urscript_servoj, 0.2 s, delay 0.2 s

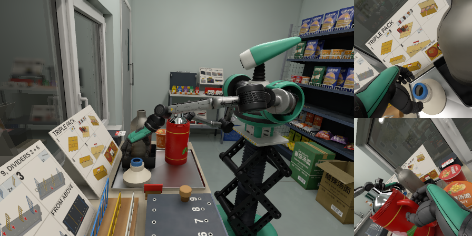R joints -2 17 -7 121 68 -40 38, 465 -46 159, 12 98 -13, 99 -12 0, 27, tips 15 26 125, 21 67 125, 4 68 125, -13 68 122, -27 70 109. L joints 107 32 -119 67 88 -42 35, 685 199 124, -1 0 -100, -99 10 1, 63, tips 15 -7 124, 21 -86 125, 4 -86 125, -13 -86 122, -28 -88 110. Torso joints 280. Base. Camera 702 979 519, -22 -93 -28, -98 21 6
servoj([-0.0307, 0.2999, -0.1220, 2.1125, 1.1943, -0.6965, 0.6709]) # right
rq_move(184) # right
set_thumb([0.015, 0.026, 0.125]) # right
set_index([0.021, 0.067, 0.125]) # right
set_middle([0.004, 0.068, 0.125]) # right
set_ring([-0.013, 0.068, 0.122]) # right
set_little([-0.027, 0.070, 0.109]) # right
servoj([1.8709, 0.5660, -2.0752, 1.1708, 1.5307, -0.7284, 0.6174]) # left
rq_move(87) # left
set_thumb([0.015, -0.007, 0.124]) # left
set_index([0.021, -0.086, 0.125]) # left
set_middle([0.004, -0.086, 0.125]) # left
set_ring([-0.013, -0.086, 0.122]) # left
set_little([-0.028, -0.088, 0.110]) # left
set_torso([0.280])
set_base([0.000, 0.000, 0.0000])

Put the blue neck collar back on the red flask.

set_index([0.021, 0.068, 0.125]) # right
servoj([1.8224, 0.5529, -2.0764, 1.1454, 1.5040, -0.6907, 0.6299]) # left
rq_move(123) # left
set_thumb([0.015, -0.016, 0.124]) # left
set_index([0.021, -0.076, 0.125]) # left
set_middle([0.004, -0.078, 0.125]) # left
set_ring([-0.013, -0.078, 0.122]) # left
set_little([-0.028, -0.082, 0.110]) # left
set_base([0.000, 0.000, 0.0001])
